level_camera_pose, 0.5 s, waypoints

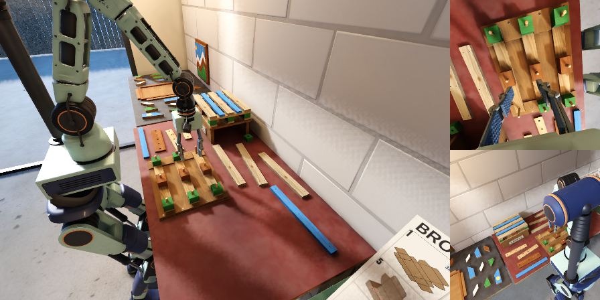R -141 517 694, -2 100 3, -91 -1 -41, 60. Base. Camera 630, -1 59 81, 100 1 0
R465629424498600503409499459060 B500500500

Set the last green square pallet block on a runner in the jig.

R500629458494599510411499454068
